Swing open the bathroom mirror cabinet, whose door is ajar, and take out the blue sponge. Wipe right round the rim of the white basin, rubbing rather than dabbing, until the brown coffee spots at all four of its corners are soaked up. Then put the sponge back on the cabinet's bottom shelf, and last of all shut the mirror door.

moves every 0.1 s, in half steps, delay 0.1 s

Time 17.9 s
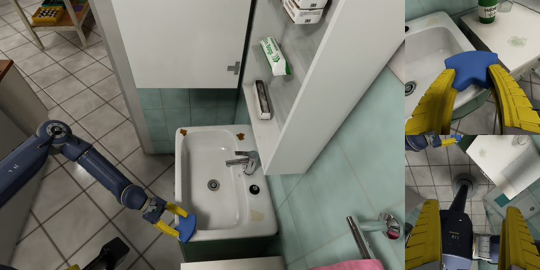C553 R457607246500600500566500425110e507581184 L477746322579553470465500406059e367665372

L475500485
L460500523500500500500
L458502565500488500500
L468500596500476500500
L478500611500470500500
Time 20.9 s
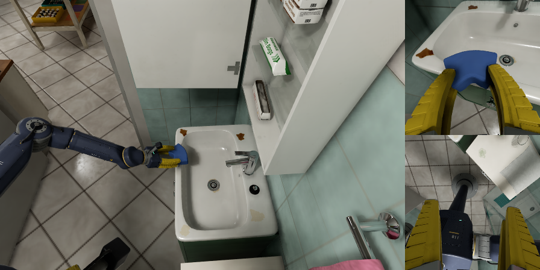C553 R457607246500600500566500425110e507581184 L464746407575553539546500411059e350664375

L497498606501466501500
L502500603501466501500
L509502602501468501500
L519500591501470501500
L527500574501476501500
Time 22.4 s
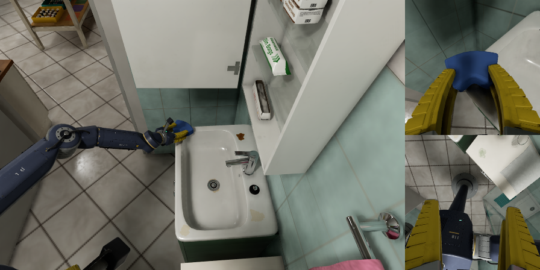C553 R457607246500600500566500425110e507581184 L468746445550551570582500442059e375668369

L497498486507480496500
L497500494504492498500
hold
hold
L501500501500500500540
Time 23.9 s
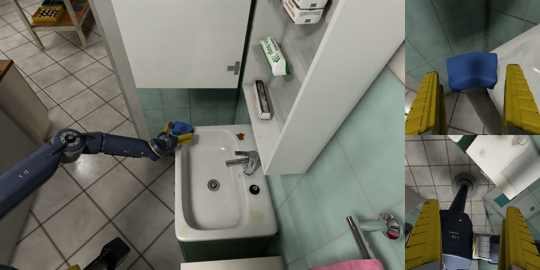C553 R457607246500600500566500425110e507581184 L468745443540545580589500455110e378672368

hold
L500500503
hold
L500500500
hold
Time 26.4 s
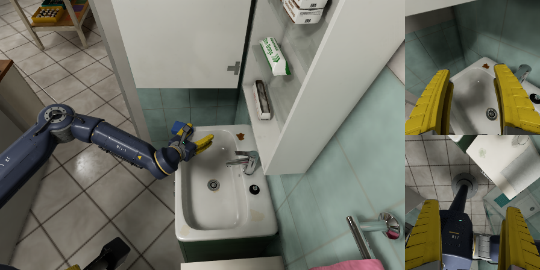C553 R457607246500600500566500425110e507581184 L497682391551534579584500445078e387640368

L552426442503504497500e546464474
L559426448506504497500e553464470
L569430458504504498500
L580436476501504499500
L589444495501502499500
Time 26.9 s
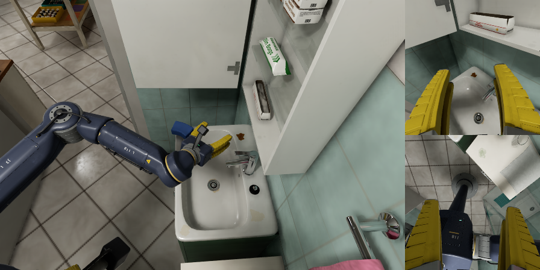C553 R457607246500600500566500425110e507581184 L513663376555530578582500442078e400631360

L594454511
L596462521
L586474531
L576488538
L567504546
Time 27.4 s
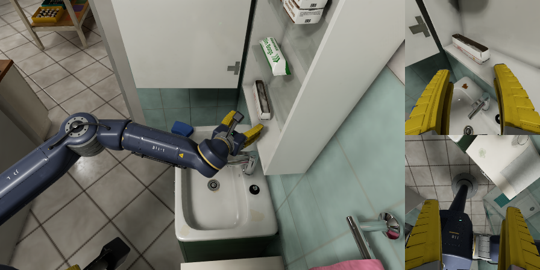C553 R457607246500600500566500425110e507581184 L537651379555530578581500442078e419628345

L555510546
L532508530
L509504511
hold
hold
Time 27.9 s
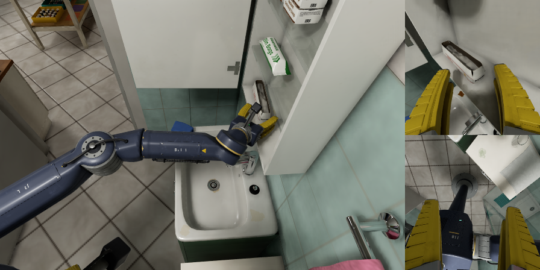C553 R457607246500600500566500425110e507581184 L549652387556530578581500442078e430632335

hold
hold
L512502519
L523504537
L524506542
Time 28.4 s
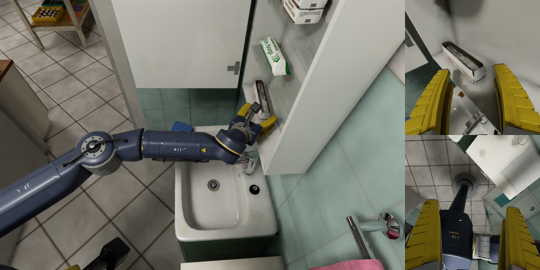C553 R457607246500600500566500425110e507581184 L549652389556530578581500442078e431633334

L521504536
L504502528500500500500
L479502513499498501500
L458500513494496503477
L454500509494498503500e446472570
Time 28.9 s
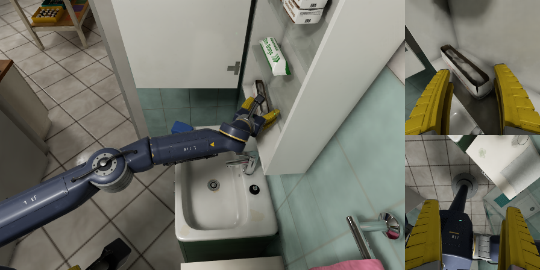C553 R457607246500600500566500425110e507581184 L551653397555531578582500442078e436636327

L456500506496504504500
L455502510497510503500
L454502517497516500486
L458502518497518500500
L460500520500518500500
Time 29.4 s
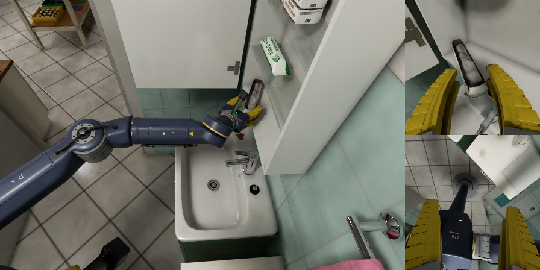C553 R457607246500600500566500425110e507581184 L539653400559534574578500438055e419630346

L461500521500518500500
L468500520500514500500
L483500512
hold
hold
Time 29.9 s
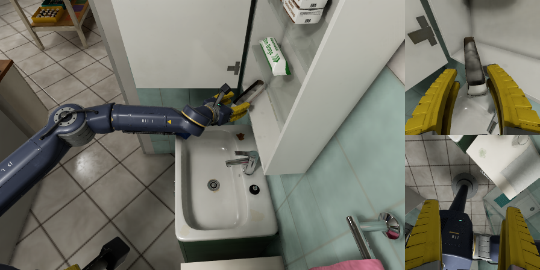C553 R457607247500600500566500425110e507581184 L531653404567534566570500429055e405629357

hold
L500500500
L501500499500500500505
L501500496504492496500
L503500494508484491500
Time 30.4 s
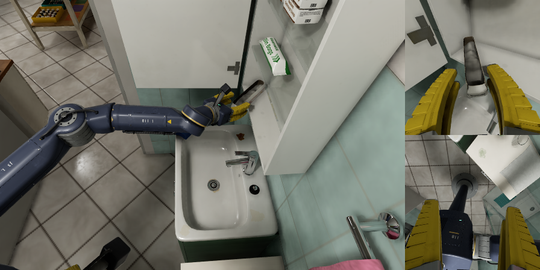C553 R457607246500600500566500425110e507581184 L531653404567534566570500428055e405629357

L504508493512488490500
L503516497512494490500
L499526501511498491500
L499524501511500491500
L500516500507500493500
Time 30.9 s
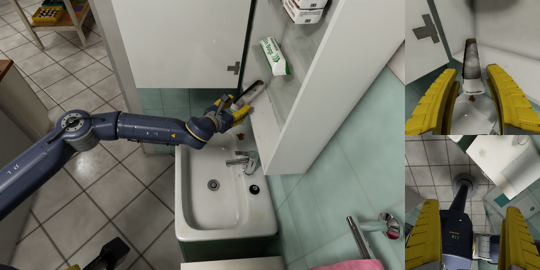C553 R457607247500600500566500425110e507581184 L531656403564522574575500434055e408635356

hold
hold
L500500500500500500460
L499500501500500500460
L500500500500500500460
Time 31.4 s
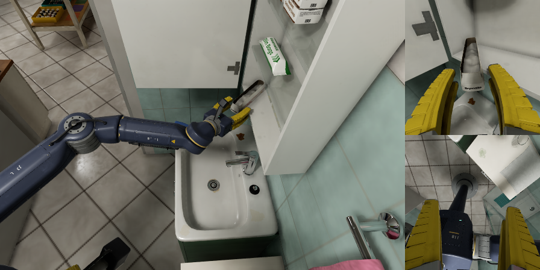C553 R457607246500600500566500425110e507581184 L531658403565518574575500434061e407638356

hold
hold
L500500500500500500469
hold
hold
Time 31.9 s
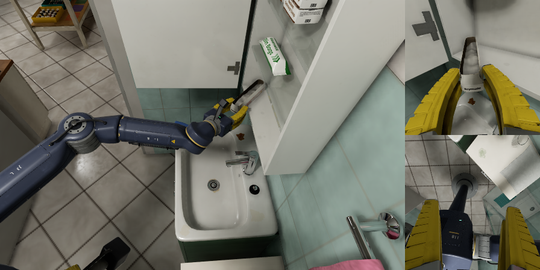C553 R457607246500600500566500425110e507581184 L531658403565517574575500434037e407638356

hold
hold
L494482497
L487464493e485470508
L471458487
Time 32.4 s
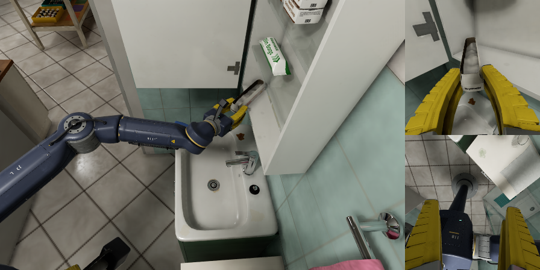C553 R457607247500600500566500425110e507581184 L531657403565517574575500434034e407637357

L451466479
L427480473
L408490469
L401498468
L401500468e412494536
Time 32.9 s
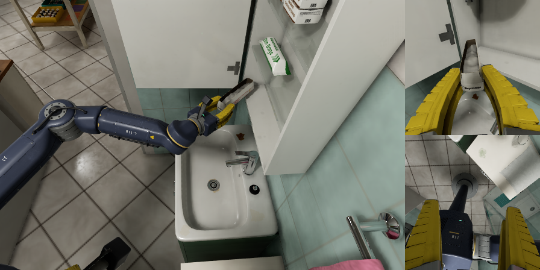C553 R457607246500600500566500425110e507581184 L516649397565518574575500434034e392632365

L402510477500504503500
L401522489499506504500
L406540510496510504500
L413554523495514506500
L419560531493516507500
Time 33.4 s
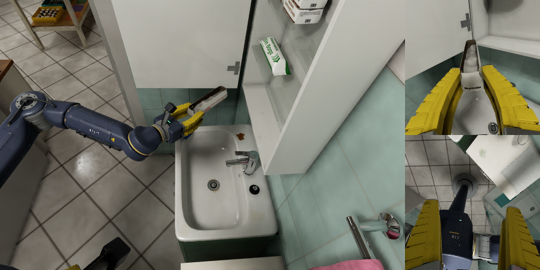C553 R457607246500600500566500425110e507581184 L489654392568520571572500431034e367633374

L422562534493518507500
L423564535493518507500
L422564537493518507500e401516501
L423564535495516506500e408514496
L428566536496514507500
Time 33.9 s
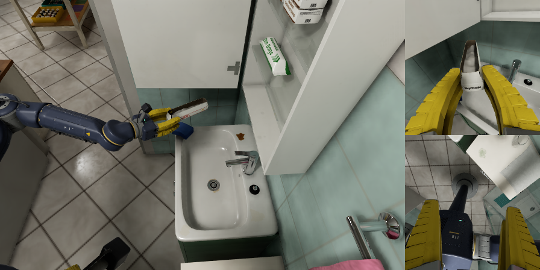C553 R457607247500600500566500425110e507581184 L468671401576530558560500420034e339639376

L433574539496512507500
L438576540496510504500
L445580542497506503500
L452582543499504501500
L458586545
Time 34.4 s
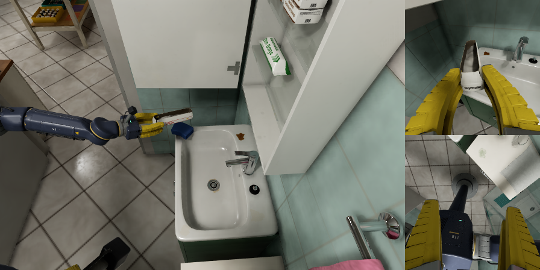C553 R457607246500600500566500425110e507581184 L451691412580536548551500414034e321645374

L461588545
L463588545500500500500
L465588544
L465588544
L467582541
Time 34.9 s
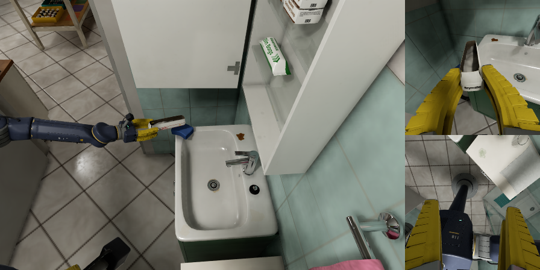C553 R457607246500600500566500425110e507581184 L441715424581536547550500413034e318658373

L478552526
hold
hold
hold
hold
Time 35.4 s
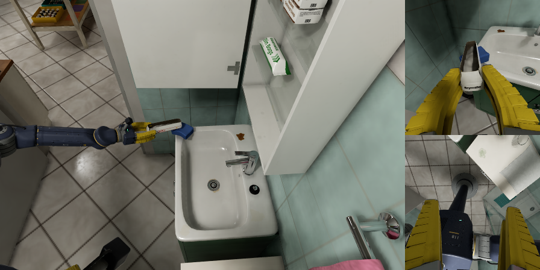C553 R457607246500600500566500425110e507581184 L436726429580536547551500414034e317667371

hold
L500514500503502497500
L501530501
L501534501
L501528499
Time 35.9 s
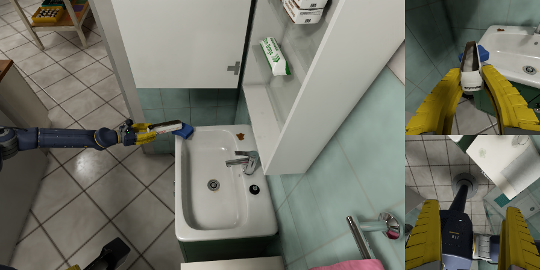C553 R457607246500600500566500425110e507581184 L436729430581535547550500413034e317672370

L501528499
L501528501
L514518508
L529508516
L542504520
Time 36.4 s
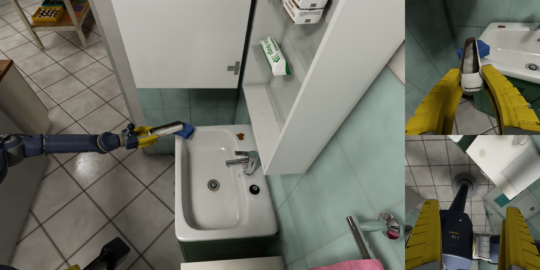C553 R457607246500600500566500425110e507581184 L437736430582534547550500413034e319679368

L546502518
L549500515
L553500514
L558502511
L561502508
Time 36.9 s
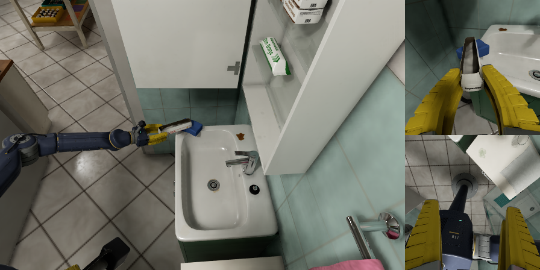C553 R457607246500600500566500425110e507581184 L450736435582534547550500413034e332681370

L562502506
L558500505
L537500502
L513500501
hold
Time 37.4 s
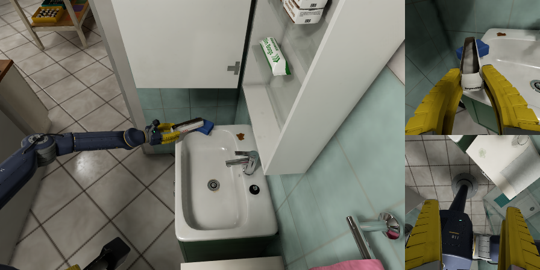C553 R457607246500600500566500425110e507581184 L465736436581534547550500413034e347681370

hold
L530502500
L558502502
L575502502
L572500505
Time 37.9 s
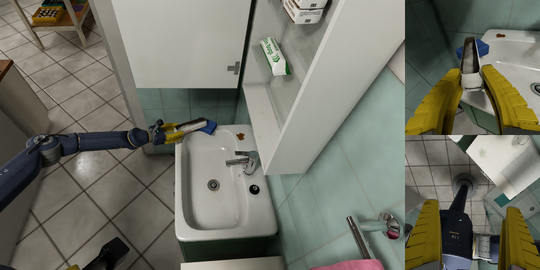C553 R457607246500600500566500425110e507581184 L470736436581534547550500413034e353682370

L571500503
L572500502499502501500
L569502499
L566500496500500500500
L563500491
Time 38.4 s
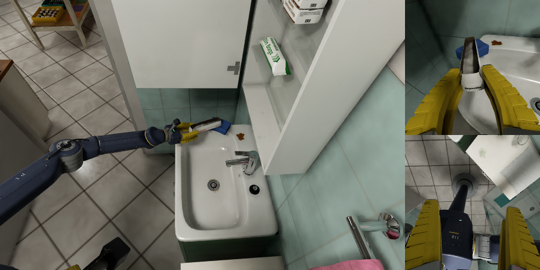C553 R457607246500600500566500425110e507581184 L489736437582535546549500413034e375684364

L560500485
L557500480
L554502471
L547502464
L541500459
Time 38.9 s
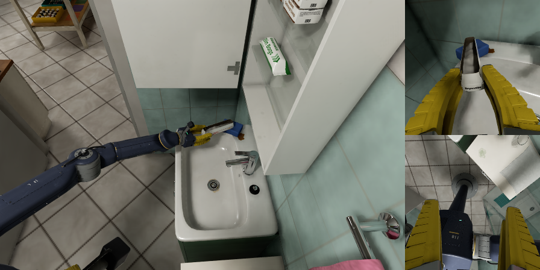C553 R457607246500600500566500425110e507581184 L505736432582534546549500413034e392686356

L537500455
L535500451
L532500451
L527500459
L508502494
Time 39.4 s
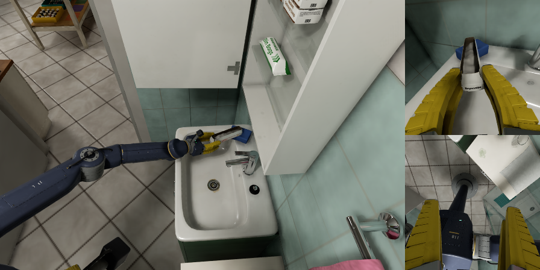C553 R457607246500600500566500425110e507581184 L515736420582534547550500413034e397682356

L490500531
L479498549
L480500545
L496502510
L512502473
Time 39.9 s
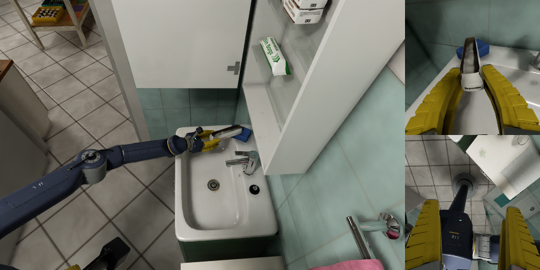C553 R457607246500600500566500425110e507581184 L514736426582535545548500412034e398684353

L521502454
L520502455
L498502490
L478500529
L468500549
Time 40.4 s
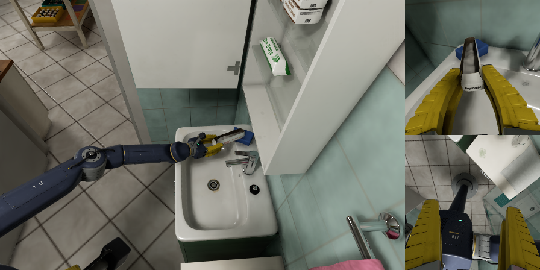C553 R457607246500600500566500425110e507581184 L517736418582534547550501413034e398681355

L465500552
L461502548
L458502545
L453502538
L450502533
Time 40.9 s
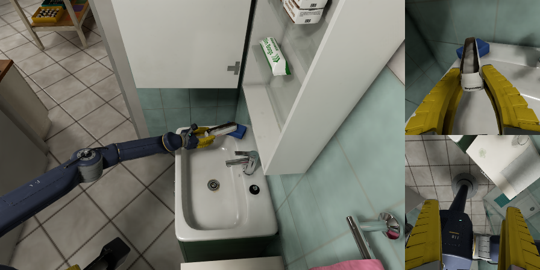C553 R457607246500600500566500425110e507581184 L507736431582534546549500413034e393685356

L446502526
L444500519
L442500512
L442500506
L441502502
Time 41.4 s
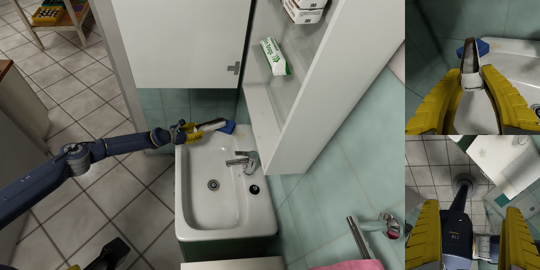C553 R457607246500600500566500425110e507581184 L492736437582534546549500413034e378685363

L445502501
L465500500
hold
hold
hold
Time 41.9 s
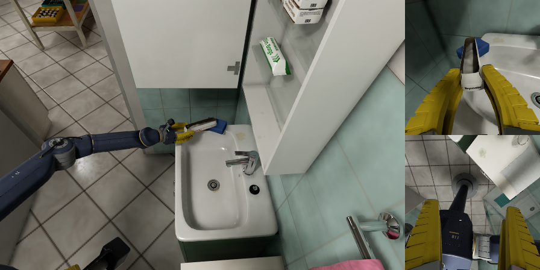C553 R457607246500600500566500425110e507581184 L481736437582534546549500413034e365683367

L470502497
L442500495
L425500496
L428500495
L428500495
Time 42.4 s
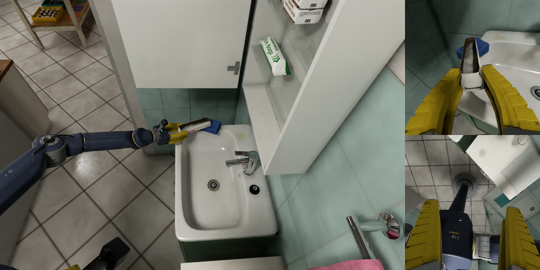C553 R457607247500600500566500425110e507581184 L472736436582534546549500413034e354681370

L425500496
L423500494
L426500494
L433500492
L442500489
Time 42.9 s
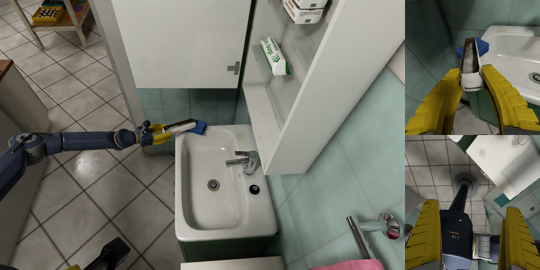C553 R457607246500600500566500425110e507581184 L452736435582534546549500413034e334680370

L447500486
L451500485
L455502480
L463502481
L478500488
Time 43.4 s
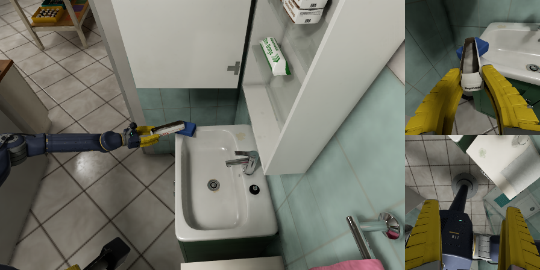C553 R457607246500600500566500425110e507581184 L438736431582534546549500413034e320679368

L493500496
hold
hold
hold
L500476500
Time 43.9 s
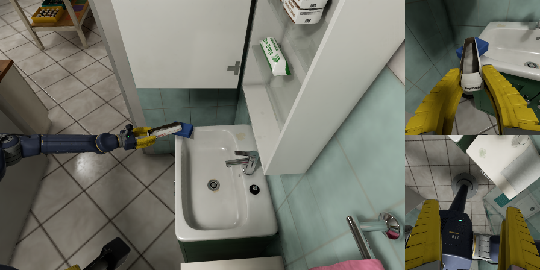C553 R457607246500600500566500425110e507581184 L435736429582534546549500413034e317678368

L501452499
L504434496
L512430487
L526422472
L540416458
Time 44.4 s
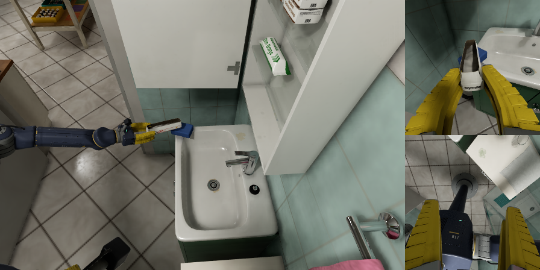C553 R457607247500600500566500425110e507581184 L436724428582535546549500413034e316666371

L545412452
L546412450
L551416449499500499500
L556418449500498497500
L563424450503494497500
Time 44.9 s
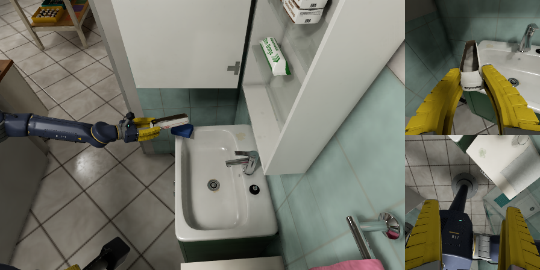C553 R457607246500600500566500425110e507581184 L447701415581535547550500413034e320650374

L569430449504492496500
L577438449505490491500
L583446452507488490500
L588452453507486490500
L590456456508484488500
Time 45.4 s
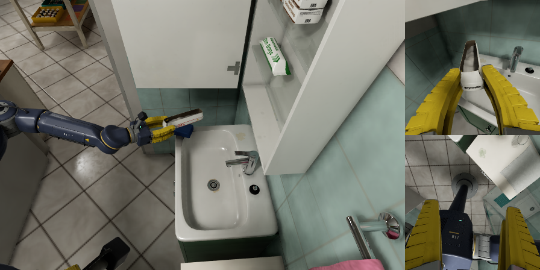C553 R457607247500600500566500425110e507581184 L467684402579529554557500418034e337645376

L589454457510484490500
L584446460508484491500
L570426472505488491500
L553410484504492493500
L535398495
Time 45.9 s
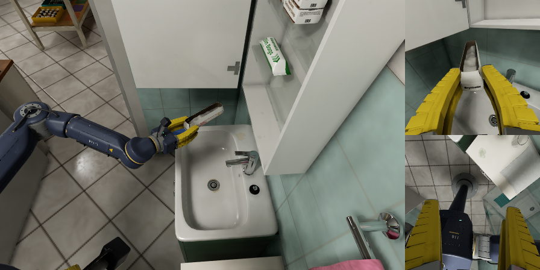C553 R457607246500600500566500425110e507581184 L489669391572519566568500426034e364645375

L523400502
L510436504
L503476503501500499500
hold
hold
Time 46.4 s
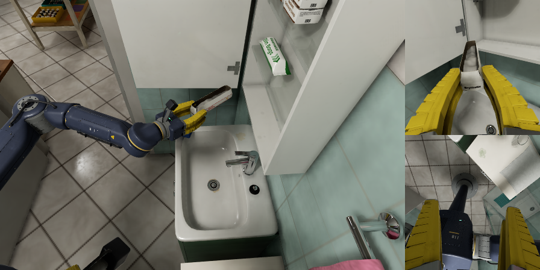C553 R457607246500600500566500425110e507581184 L495650391572518567569500427034e369636373

L533502509e529494492
L567504519
L583504523
L579502521
L576502521
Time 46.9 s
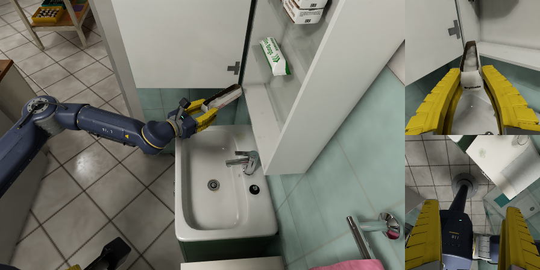C553 R457607246500600500566500425110e507581184 L506651395572518568569500427034e379635371

L579504521
L580504523
L576504521
L563512518
L546520513
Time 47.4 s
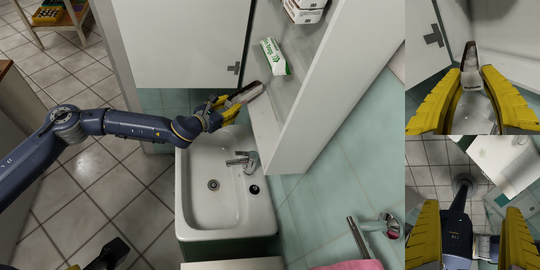C553 R457607246500600500566500425110e507581184 L527652401572518567569500427034e398636362

L526526508
L511528502
L503520500
hold
hold
